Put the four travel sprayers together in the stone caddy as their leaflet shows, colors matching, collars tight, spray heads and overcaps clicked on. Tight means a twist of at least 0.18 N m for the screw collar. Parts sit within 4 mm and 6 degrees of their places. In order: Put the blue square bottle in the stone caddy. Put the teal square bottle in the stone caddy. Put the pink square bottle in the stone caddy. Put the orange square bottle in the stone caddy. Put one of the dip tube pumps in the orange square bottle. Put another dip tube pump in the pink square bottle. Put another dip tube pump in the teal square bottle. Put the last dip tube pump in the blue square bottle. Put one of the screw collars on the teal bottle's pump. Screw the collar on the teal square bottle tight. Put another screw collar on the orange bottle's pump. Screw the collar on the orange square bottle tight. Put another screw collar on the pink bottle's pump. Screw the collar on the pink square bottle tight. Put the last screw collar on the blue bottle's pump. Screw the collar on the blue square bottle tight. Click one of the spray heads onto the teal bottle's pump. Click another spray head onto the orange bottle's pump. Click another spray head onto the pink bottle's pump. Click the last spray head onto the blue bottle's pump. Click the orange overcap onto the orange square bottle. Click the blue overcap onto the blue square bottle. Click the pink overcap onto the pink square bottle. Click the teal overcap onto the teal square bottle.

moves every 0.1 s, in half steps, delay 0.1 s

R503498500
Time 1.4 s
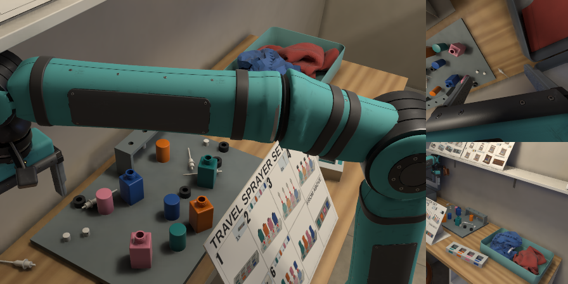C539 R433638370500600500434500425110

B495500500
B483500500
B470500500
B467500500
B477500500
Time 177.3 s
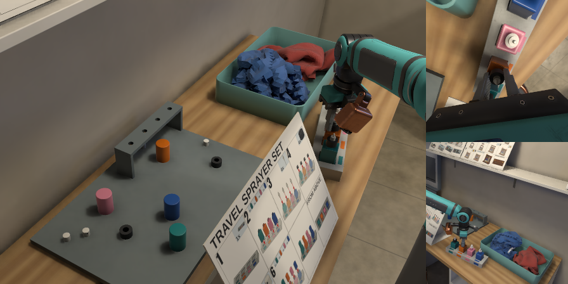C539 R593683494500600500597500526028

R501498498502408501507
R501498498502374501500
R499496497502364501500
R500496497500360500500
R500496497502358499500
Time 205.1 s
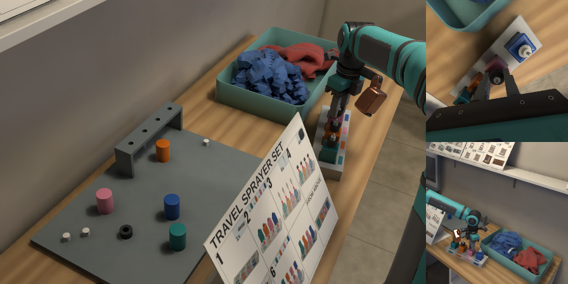C539 R598683511500600500583500555027

R501498498499560502500
hold
R500498498500506500500
hold
hold
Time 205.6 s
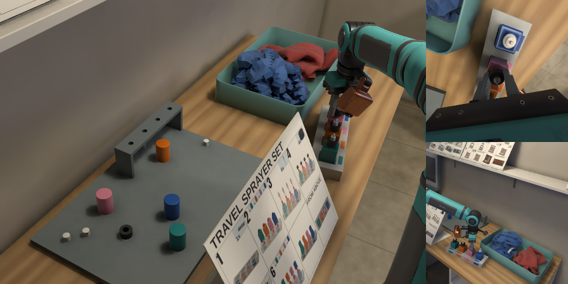C539 R599683511500600500598500522027

hold
R501496496500456500510
R501496496500410500507
R501496496500374500500
R499496497500362500500
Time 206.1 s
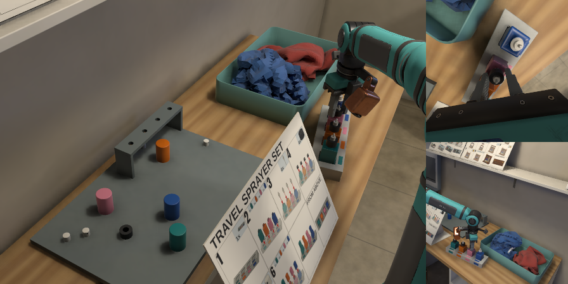C539 R599683511500600500587500549034

R500498497500360500500
R499498499500360500500
R501498497501360502500
R501496497501360502500
R502496498502358500500
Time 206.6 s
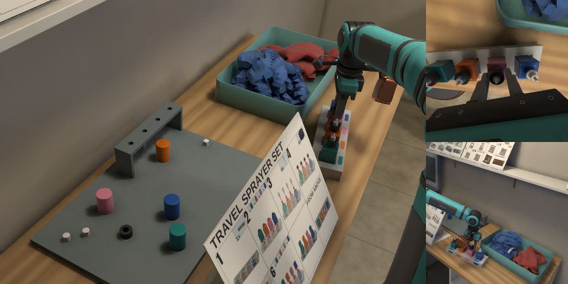C539 R599683511500600499504501600034

R500496498502358500500
R499498498502358501500
R499498497502360501500
R500498497502360501500
R500496497500360500500
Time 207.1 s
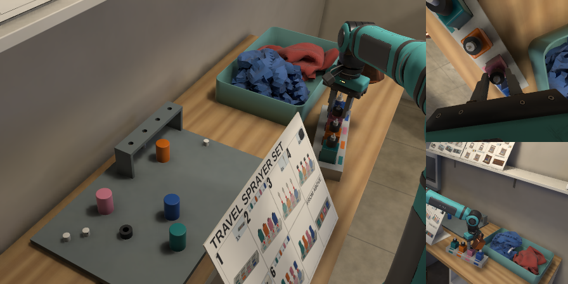C539 R598683511500600500417500556034

R501496497500360500500
R501498498502360499500
R502498498502360502500
R500498498502360502500
R501496498500360500500
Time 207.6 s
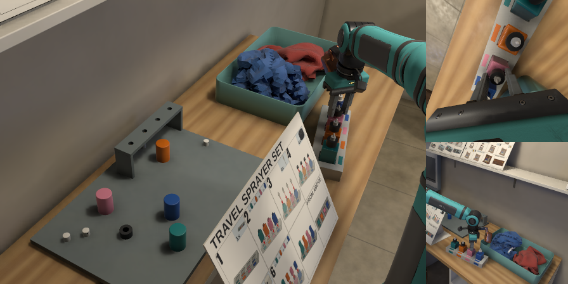C539 R599683511500600500409500459034

R499496497500360500500
R500496497500358500500
R500498497500358500500
R501498497500360500500
R502498498500360500500
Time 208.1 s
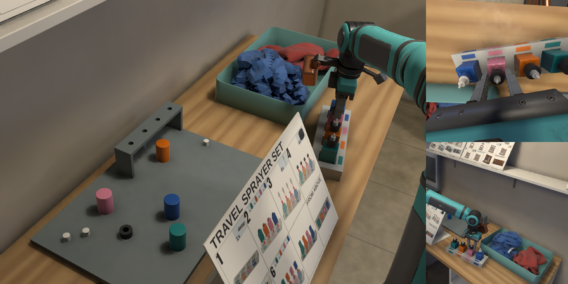C539 R599683511500600500488500401034

R500496498500360502500
R500496498500360502500
R501498498500360500500
R499498497500360500500
R500498497500380500500
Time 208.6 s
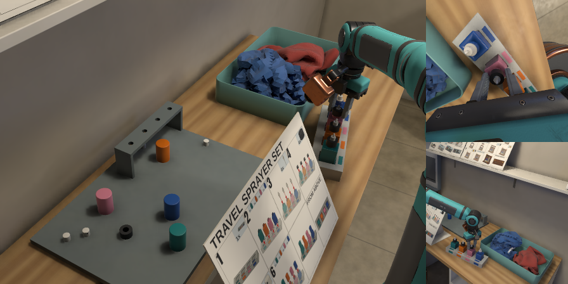C539 R599683511500600500578500437034

R501496497500422500500
R501498497500484500488
R499498498499552498500
R499498498499602498500
R499498498500630500500
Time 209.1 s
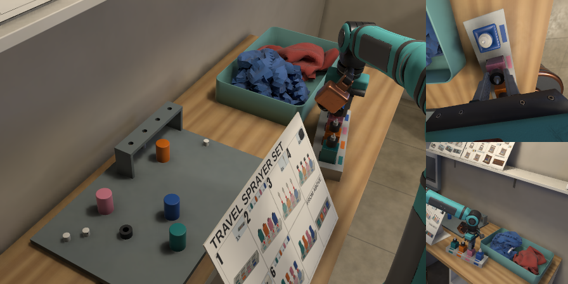C539 R599683511500600500591500459027

R501498497500638500493
R500498497500640500504
R500498497500640500500
R501498498502642501500
R501498498502642501500
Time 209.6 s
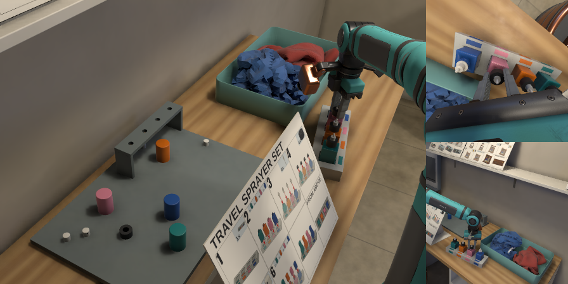C539 R599683511500600499515499401027

R500498498502642498500
R500498498502640498500
R501498497501640497500
R501498497502640499500
R501498499501640499500
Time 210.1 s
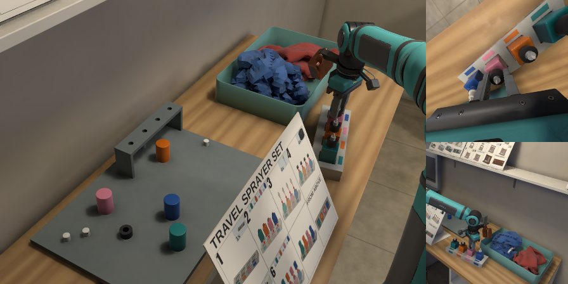C539 R598683511500600499424499435027

R501498498501640498500
R501498498501640498500
R500498498500642498500
R500498498500642498500
R502498498500642498500
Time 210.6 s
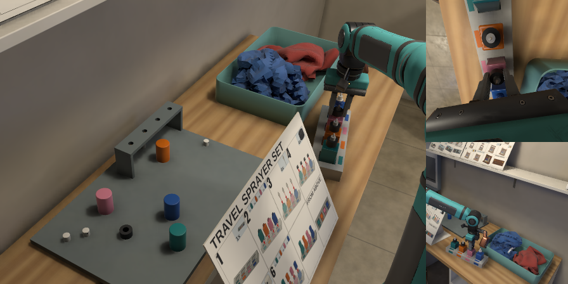C539 R598683511499600500405499531027

R501498497499640498500
R500498497499640498500
R501498496499640499500
R502498497498640499500
R501498496500640500500
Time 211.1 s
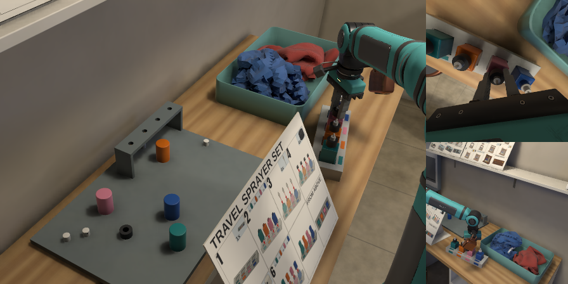C539 R599683511500600500477500597027

R500498498500642500500
R500498498498642500500
R499498498498642501500
R501498497498640501500
R500498497500638500500
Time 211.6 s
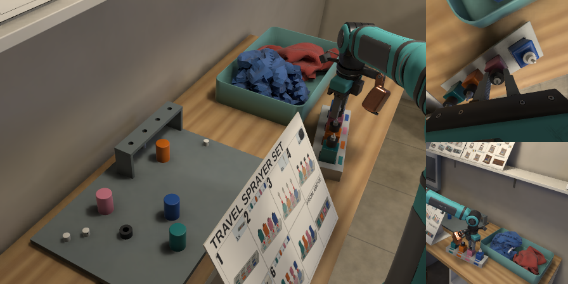C539 R599683511500600500571500571027

R501498496500604500500
R500498496500560500500
hold
R500498498
hold
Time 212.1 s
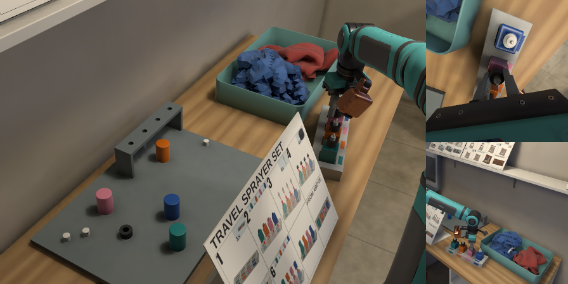C539 R599683511500600500598500522027

hold
R501498496500454500510
R501498496500410500507
R501496496500374500500
R501496498500364500500
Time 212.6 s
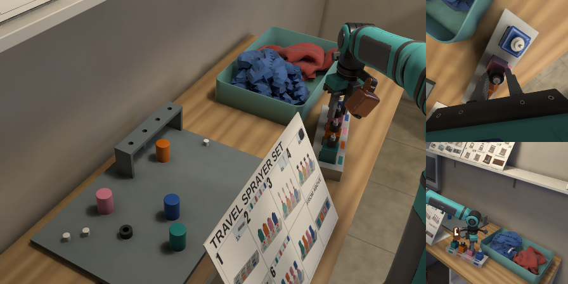C539 R599683511500600500587500549034

R500496497500360500500
R499498499500360500500
R499498498500358500500
R499498498502358499500
R502496498502360500500
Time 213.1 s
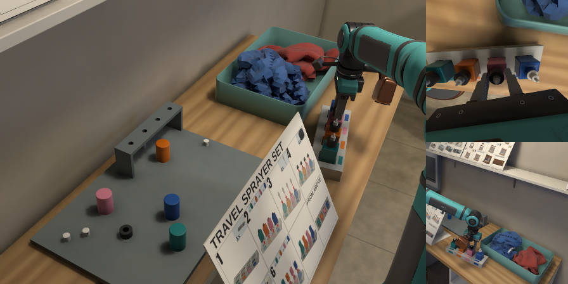C539 R599683511500600499504501600034

R500496496502360500500
R501496496500360500500
R499498497500360500500
R500498497502360501500
R500498497501360502500
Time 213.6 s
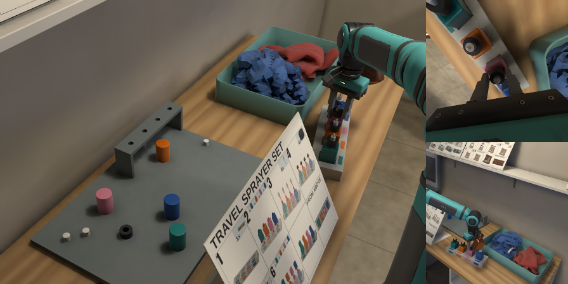C539 R599683511500600499417501556034

R501496497501358502500
R501496498500358500500
R500496498500360500500
R500498498500360500500
R501498498499360502500
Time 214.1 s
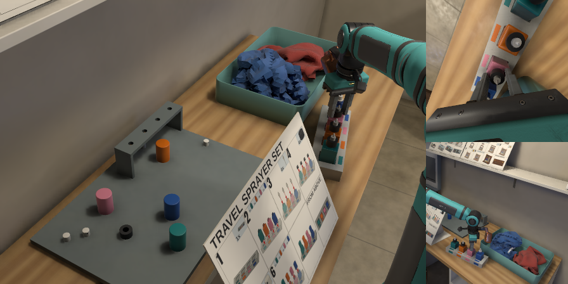C539 R599683511500600500409500459034

R501498498501360503500
R501496499501360501500
R500496497501360502500
R501496497500358500500
R500498498500358500500
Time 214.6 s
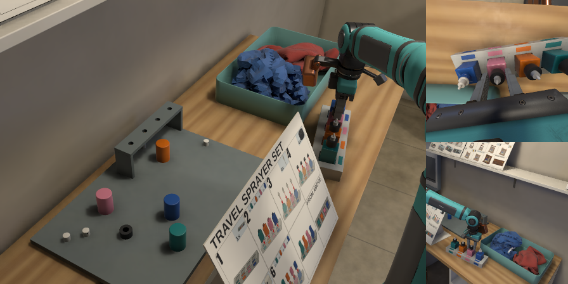C539 R599683511500600500487500401034

R500498498500360500500
R500498498500360500500
R500498496500360500500
R499498497500360500500
R500496497500380500500
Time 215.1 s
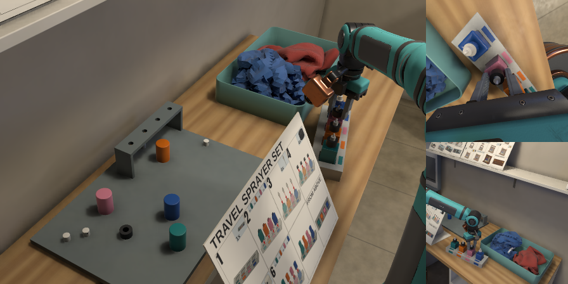C539 R599683511500600500578500437034

R501496497500422500500
R501496497500484500488
R499498498500552500500
R499498498500602500500
R499498498500630500500
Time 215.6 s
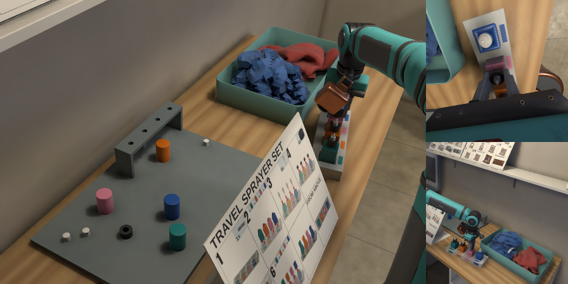C539 R599683511500600500591500459028

R501498497500640500493
R500498497500642500500
R501498498500640500504
R501498498500640500500
R500498498500640500500
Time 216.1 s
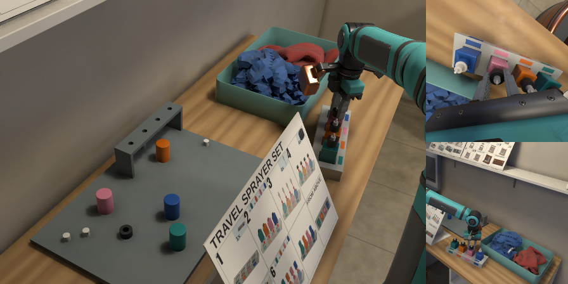C539 R599683511500600499515499401028

R500498498500640498500
R502498498502640498500
R501498497501640497500
R501498497502642499500
R500498497501642499500
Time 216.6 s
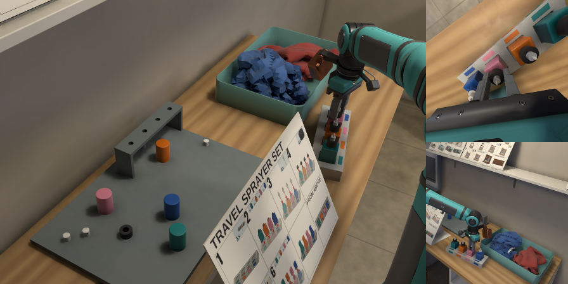C539 R598684511499600499424499435028

R501498498501642498500
R501498498499640497500
R502498498498640498500
R502498498500640498500
R501498496500640498500
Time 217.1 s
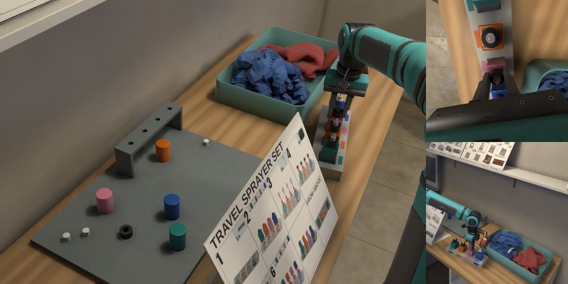C539 R598684511499600500405499531028

R500498496499640498500
R500498497499642498500
R500498497499642499500
R501498498498642499500
R501498498498640499500
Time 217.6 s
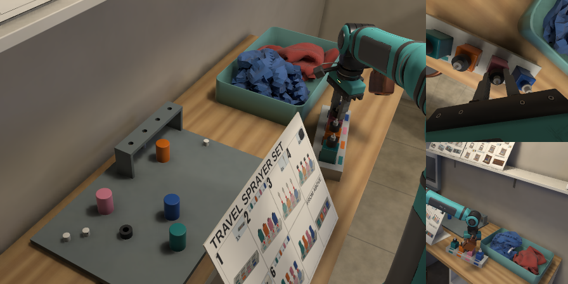C539 R599684511500600500477500597028

R500498498500640500500
R500498496500640500500
R501498496500640500500
R501498497498640501500
R500498497498638501500
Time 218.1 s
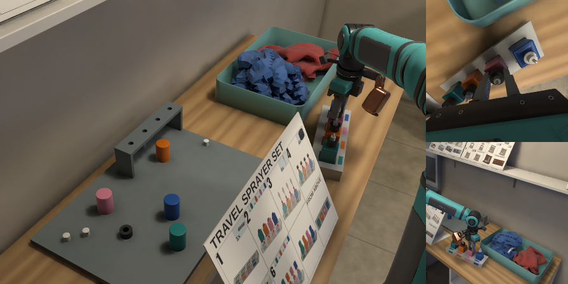C539 R599684511500600501570500571028

R501498498497604500500
R501498498500560500500
R501498498
hold
R500498498500504500500
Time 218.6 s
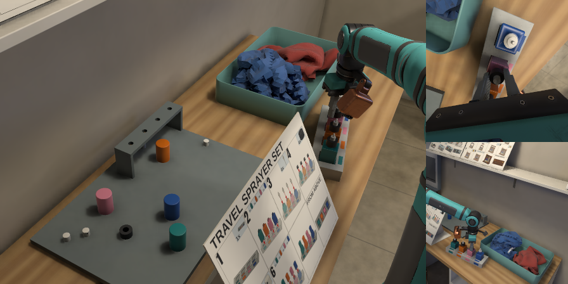C539 R599684511500600500597500523028

hold
hold
R500498498500456500510
R500498498500410500507
R501496498502374501500
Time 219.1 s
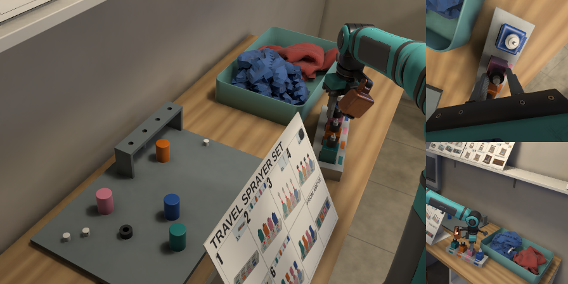C539 R599684511500600499594500533036

R501496498502364501500
R500496497502362501500
R500498497500360500500
R501498497502360499500
R501498497502360499500
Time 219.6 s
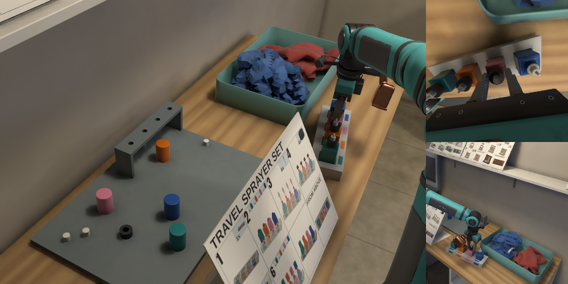C539 R599684511499600499525501597035

R499496496502360500500
R500496496500366500500
R501496498500404500500
R501498498500456500487
R500498497502528501500
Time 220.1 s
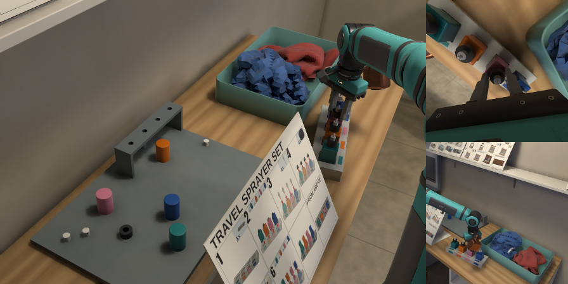C539 R599684511500600499440501580035

R500498497500584500500
R500498497500620500500
R501498498500636500492
R501498498501640498500
R500498498500642498500
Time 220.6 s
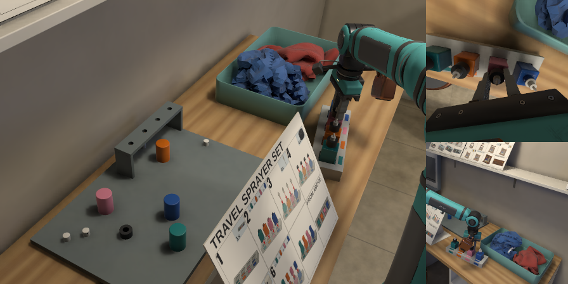C539 R599684511499600500500500600029

R500498498498642500500
R501498497500640500500
R501498497500632500500
R500498497500608500500
R501498498500580500504
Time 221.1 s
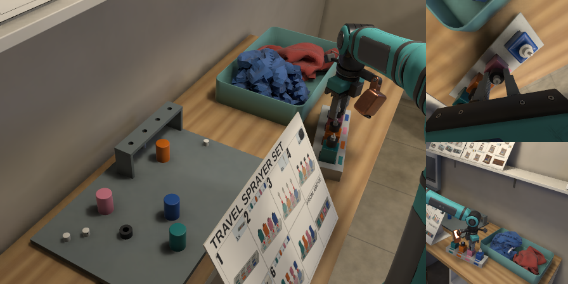C539 R599684511500600500583500556028

R501498498500554500500
R501498498500536500500
R501496498500524500500
R501496498502518501500
hold
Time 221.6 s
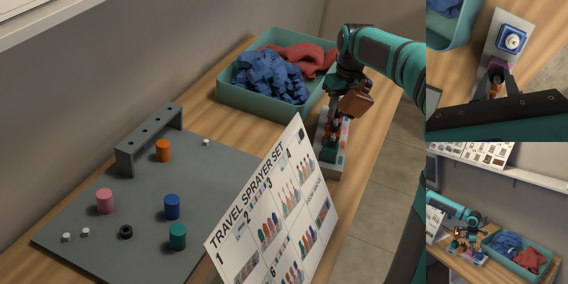C539 R599684511500600499597500525028

hold
hold
R500496498500502500512
hold
hold
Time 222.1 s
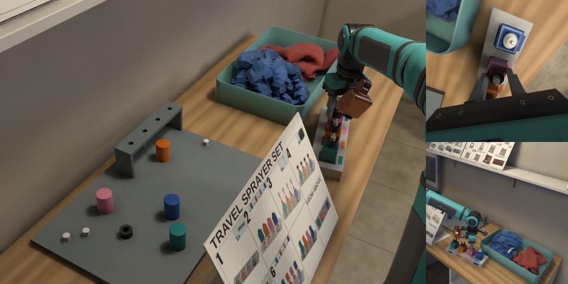C539 R599684511500600500598500522040

R500480498
R501454496
R497416495500496500500
R492384490500490500500
R478364481500484500500
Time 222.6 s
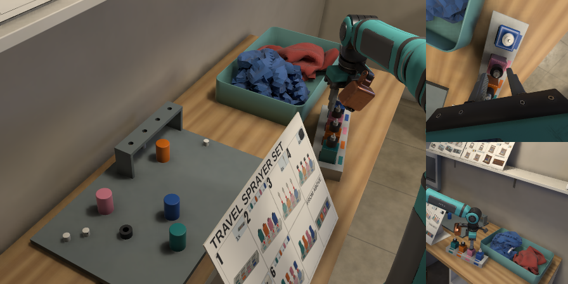C539 R598676511500600500597500523040

R460358468500482500500
R433376449500478500500
R407404433500476500500
R388438417500474500500
R378466410500472500500
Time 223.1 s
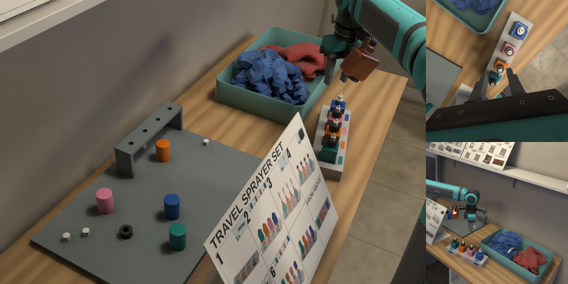C539 R586651502500600500593500537040

R372486406500472500500
R371496403499470502500
R370498402499468502500
R369498403499468502500
R369500404499466502500
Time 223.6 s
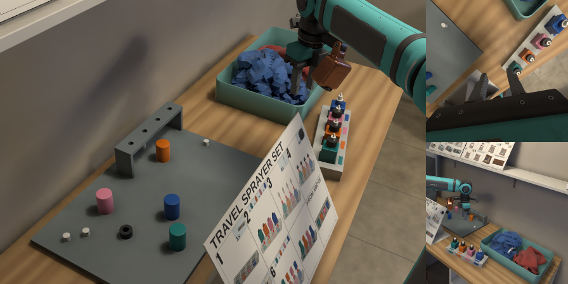C539 R560648483501600500583500555040

R369500404499466502503
R370500403500464503500
R369500404500464503500
R368500404500464503500
R369500403499464501500
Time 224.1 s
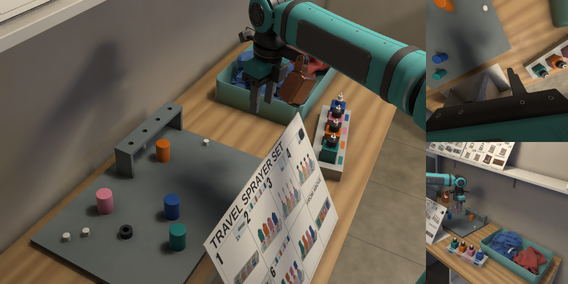C539 R533648464500600500567499574043

R370500403498464501500
R370500403498466501500
R369500403498466501500
R369498403499466503500
R368502404499466503500
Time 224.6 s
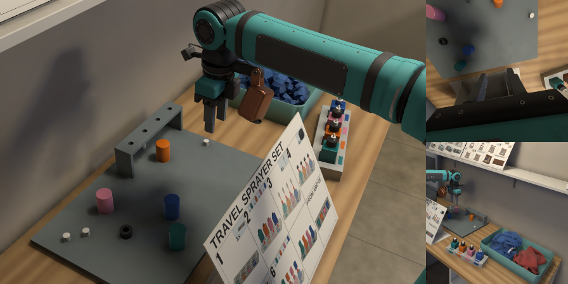C539 R506648444501600500547499588043

R369506404499466503500
R372522407498468501500
R377538408498470501500
R391570418498472501500
R407600431499472502500
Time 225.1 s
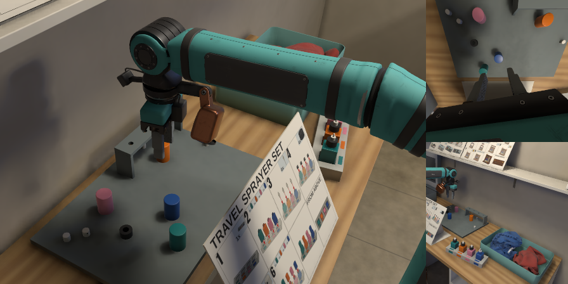C539 R479652425501600500525500597043

R427626446499474502500
R440640457498476502500
R452640465500478500500
R460628471500482500500
R470604475500486500500
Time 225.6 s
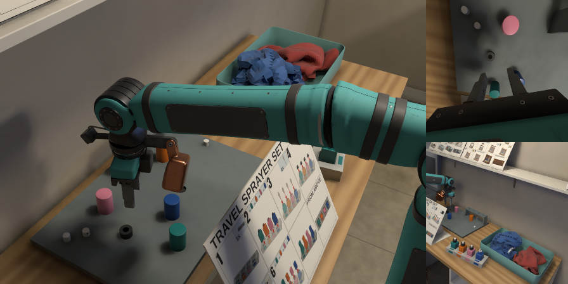C539 R465678415500600500508500600043

R479578479
R487548487500494502500
hold
R500506498
hold
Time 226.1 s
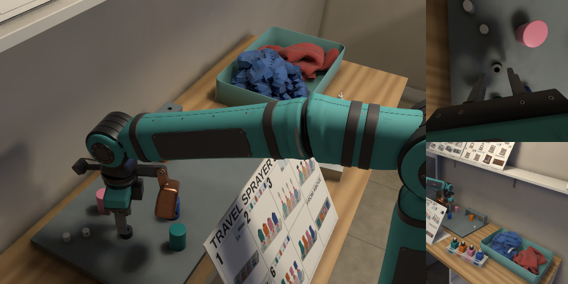C539 R461692412500600500502500600043

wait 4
R502498502
hold
hold
R504496502
hold
hold
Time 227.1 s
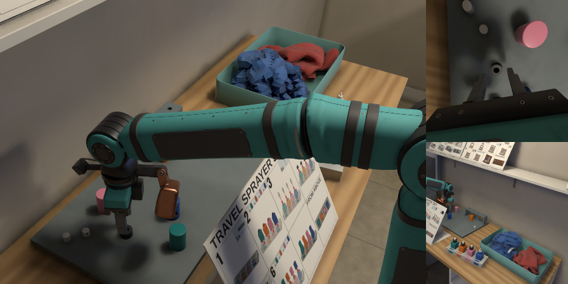C539 R461692412500600500502500600043

R502498500
R502504498
R502518498
R502532498
R502538498
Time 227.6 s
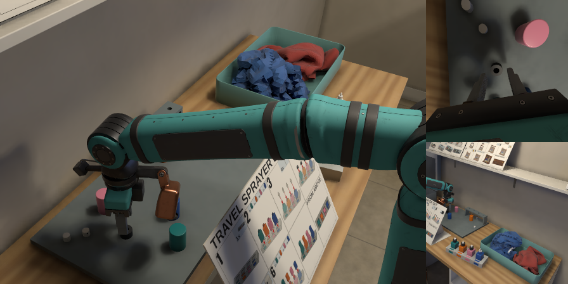C539 R461693412500600500502500600043

R502536498
R502528498
R502518500
R502512500
R502506500
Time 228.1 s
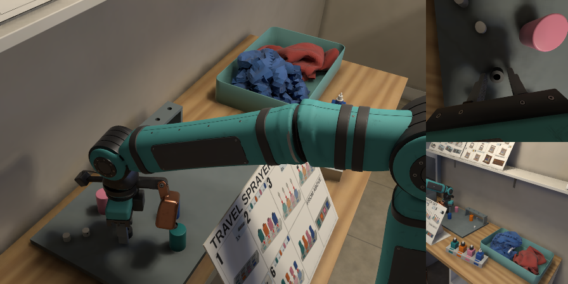C539 R461700412500600500502500600043

hold
hold
R502498500498500500479
hold
hold
